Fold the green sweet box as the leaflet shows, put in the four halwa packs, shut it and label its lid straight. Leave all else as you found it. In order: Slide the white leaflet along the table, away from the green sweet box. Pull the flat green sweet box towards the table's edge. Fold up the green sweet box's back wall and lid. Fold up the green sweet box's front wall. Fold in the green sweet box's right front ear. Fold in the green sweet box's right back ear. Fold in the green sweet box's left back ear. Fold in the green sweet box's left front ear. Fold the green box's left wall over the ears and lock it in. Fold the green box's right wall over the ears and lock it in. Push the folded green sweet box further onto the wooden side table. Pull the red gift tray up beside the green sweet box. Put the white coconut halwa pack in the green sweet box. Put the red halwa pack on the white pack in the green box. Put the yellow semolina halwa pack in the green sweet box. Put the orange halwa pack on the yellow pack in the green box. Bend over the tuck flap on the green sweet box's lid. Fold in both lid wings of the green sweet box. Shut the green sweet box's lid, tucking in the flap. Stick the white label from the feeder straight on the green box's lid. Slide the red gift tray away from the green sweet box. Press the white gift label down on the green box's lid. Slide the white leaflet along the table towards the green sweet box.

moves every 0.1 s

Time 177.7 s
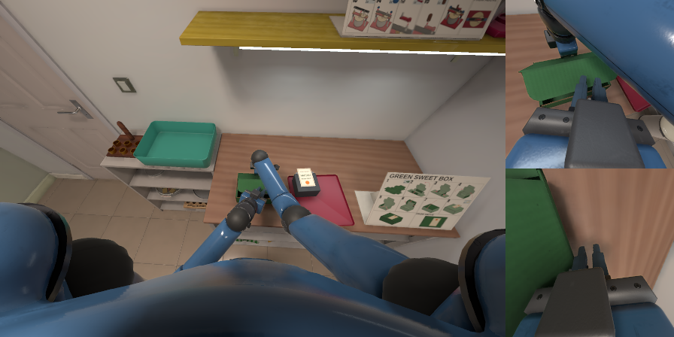C556 R509706384501595532503468595014e537637292 L511672336536557574589502455014e437651234

R499500499 L501505500500499500500
L501509502
R498500498501499499500 L500509503
L500510502500499500500
R499501499502499500500 L500512501
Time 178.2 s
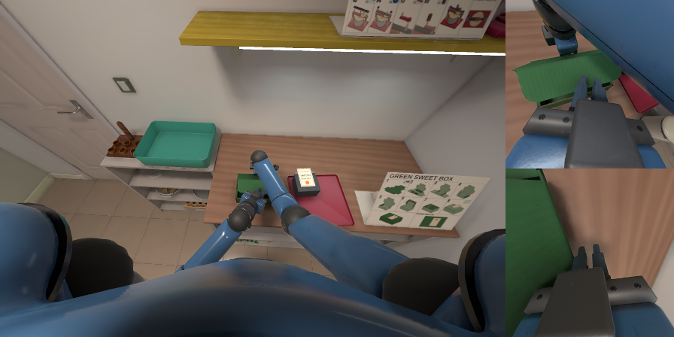C556 R508706384501595532502468595014e537637292 L511676337535557574590502456014e437651235

R500500500503500500500 L500515501
L500516501
R500499500503500500500 L499516501
R499499501504500500500 L499515502
R500499501503500500500 L500513503
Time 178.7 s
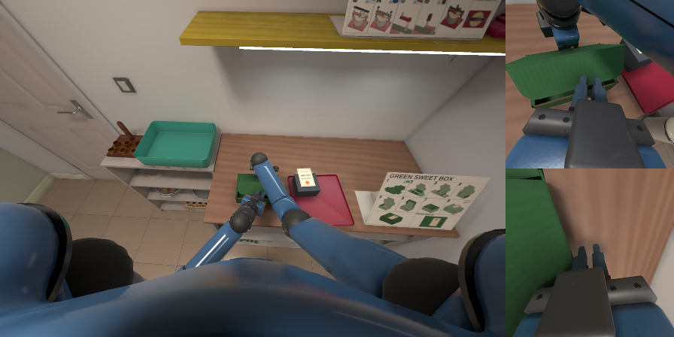C556 R508706384501593537502463593014e538639289 L511685338535557574590502456014e437651235

R500499501503500500500 L500511505
R500499501504500500500 L500512505
R500499502506500499500 L500514504
R500499502507500499500 L500516503
R500499502509499500500 L500516501
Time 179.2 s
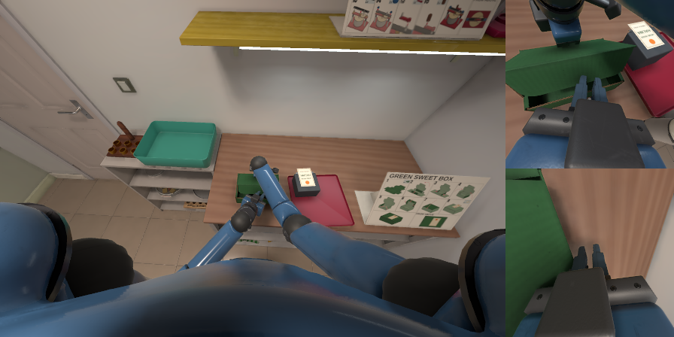C556 R508706385502589545502455589014e539641286 L511692340535557575590502456014e439652236

R500499503511499500500 L500515498
R500500505511500500500 L500512497
R500502506511500500500 L500508497
R500504507510500499500 L500504497
R501508507508500499500 L500502497
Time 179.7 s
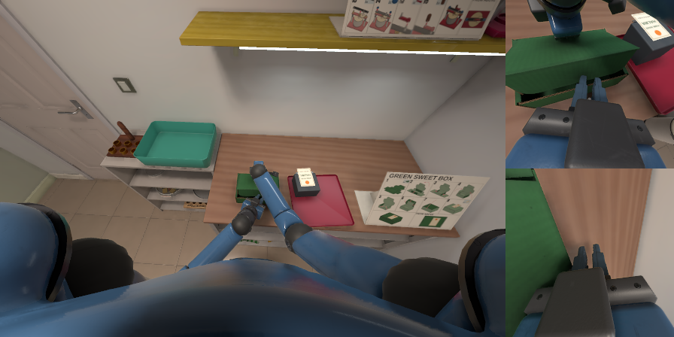C556 R508705388501579562501438579014e540644280 L511697339535557574590502456014e438652236

R502511507506500499500 L500501498
R502513507506501499500 L500500500
R502511506
hold
L501499502
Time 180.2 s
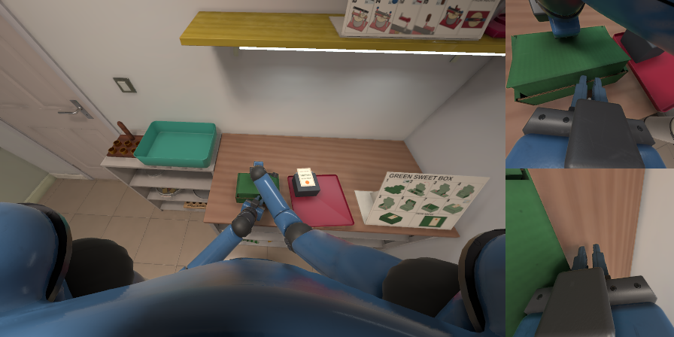C556 R508707390501575566502434575014e540644281 L511698337535557574590502456014e437652236

hold
R502505502502500499500 L499498502
L493489503
L486480503
R501506500 L482476503
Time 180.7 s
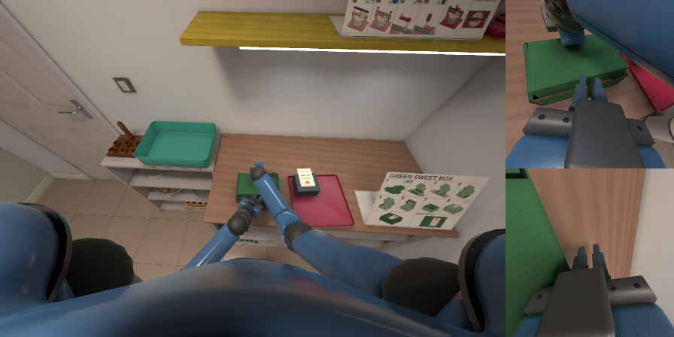C556 R508707390501575566501434575014e540644281 L507691338535557574590502456014e436651233

L483477504
R501503500 L490487514
R501501499 L497500522
R501494499500500500500 L501513517
R501486500 L501522508
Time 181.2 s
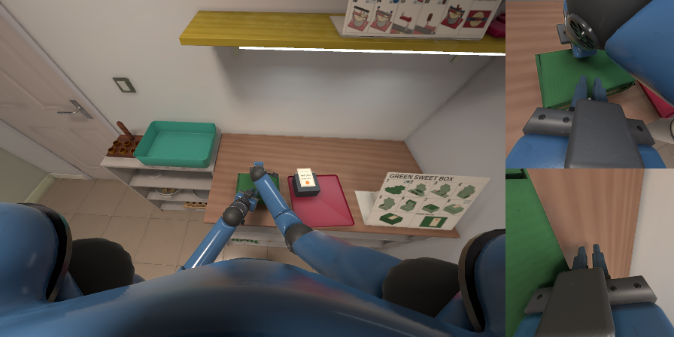C556 R508705389501575566501434575014e540644279 L503691344535557574590502456014e439651233

R500480500500500500500 L500524502
R500479499499500499500 L499522500
R500480499 L499518499
R499482500499500500500 L500512500
R500490501 L500506500
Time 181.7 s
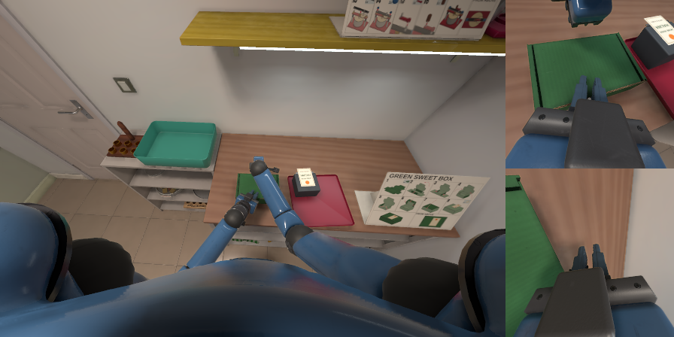C556 R508695390501576565501435576014e541645279 L503699346535556575590502456014e441652235

L499506499
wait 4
R500500501
R500500502
hold
hold
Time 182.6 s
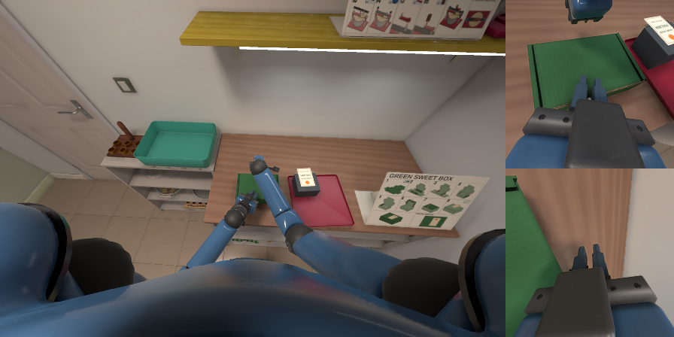C556 R508694390501576565501435576014e541645279 L503699345536556575590502456014e440652235

hold
R501492500499500500540 L499497500498501501486
R504485500498500500540 L499489502498503502500
R514489498494500500540 L499487507498507504500
R526498496490499500540 L498494510497512506500
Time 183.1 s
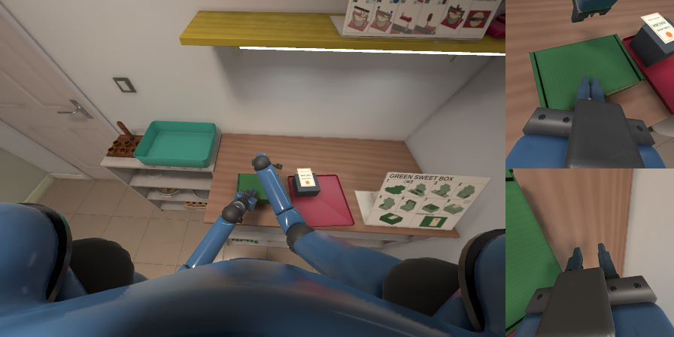C556 R513690389501580560500440580038e542645279 L503695347539560570586504449000e442652235

R532501495487499500528 L498496512497515506500
R533502495487499500500 L498496512497516507500
R532502495487499500500 L498496512497516507500
R531502495487499499500 L497497511497515507500
R531501495487499499500 L496497511497515507500
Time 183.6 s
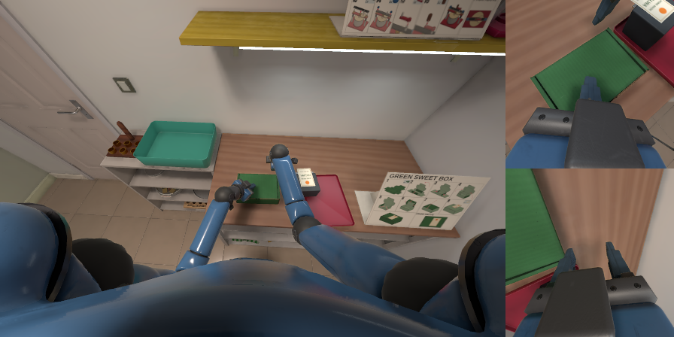C556 R530691386501592538498462592059e547643285 L501694353549569553566510426000e448653244

R532501494486499500500 L496497511497515507500
R532501494486499500500 L496497511497515507500
R532501494487499500500 L497497511497515507500
R532501494487499499500 L497497511497515507500
R531500494487499499500 L495497511497515507500
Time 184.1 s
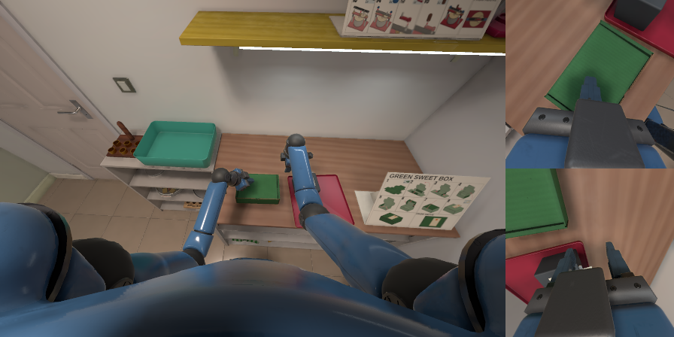C556 R548692383501599514495486599059e552638295 L499692359552578534540512409000e451652260

R531500494487499500500 L495496511497516507500
R532500494487500500500 L495496511497515507500
R532500494487499499500 L495497511497515507500
R532499494487499499500 L495497511497515507500
R532499494487499500500 L495496512497515507500
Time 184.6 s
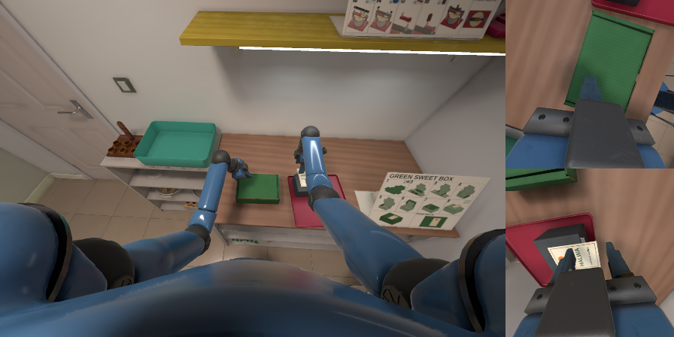C556 R566692380501599489494511599059e559629306 L496690366549586513510510401000e454648277

R529499495488499500500 L495496510497514506500
R517499497493499499500 L497498506498508504500
R505499499498500499500 L499499502
L499499499500501500500
hold
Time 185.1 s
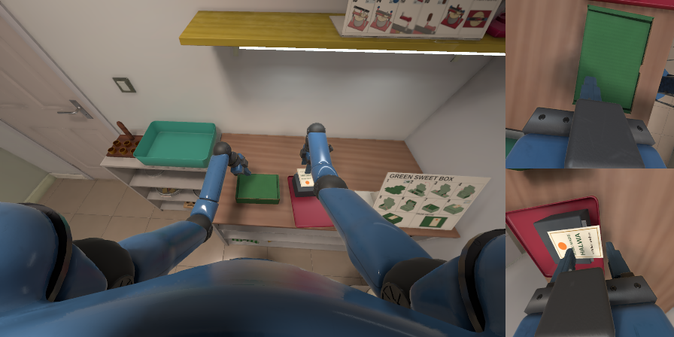C556 R572692380502598480493520598059e563622313 L495689368546589506499507400000e455645286

hold
L501500500
hold
hold
L501500500
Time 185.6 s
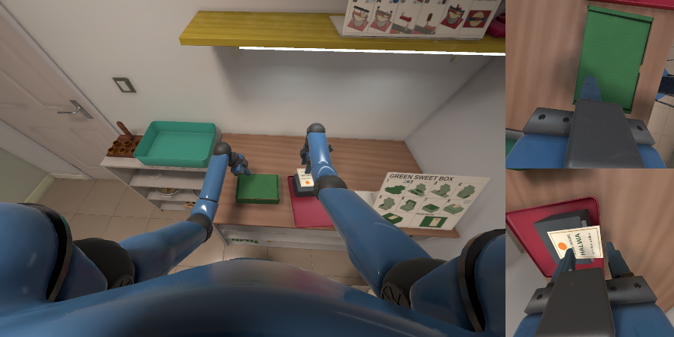C556 R572692379502598480493520598059e563622312 L495689368546589506499507400000e455645286

hold
L500500500
hold
hold
R500507498
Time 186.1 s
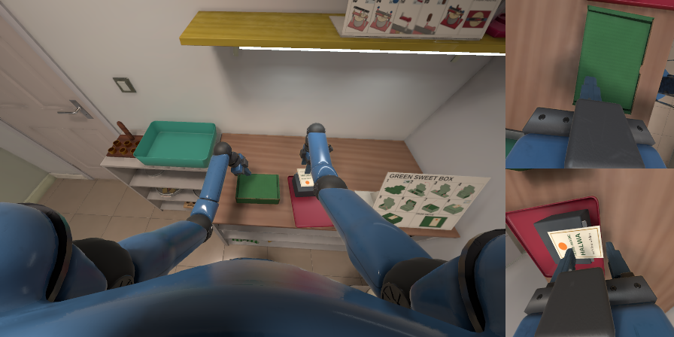C556 R572692380502598480493520598059e563622313 L495689368546589506499507400000e455645286

R500514497
R500516496
R500514496
R500509496
R500504497
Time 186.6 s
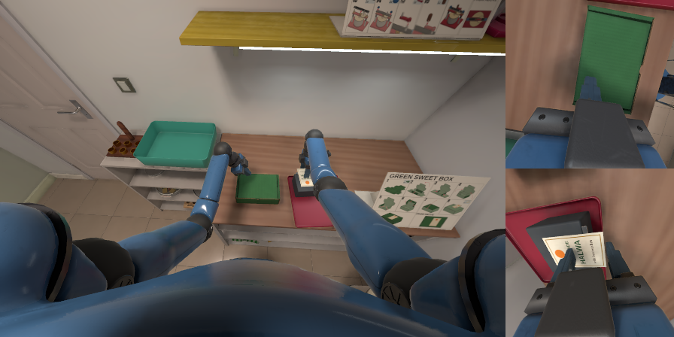C556 R572699377502598480493520598059e563623312 L495689368546589506499507400000e455645286

R500500497
R500498497
R500495498
R500493498
R500492497
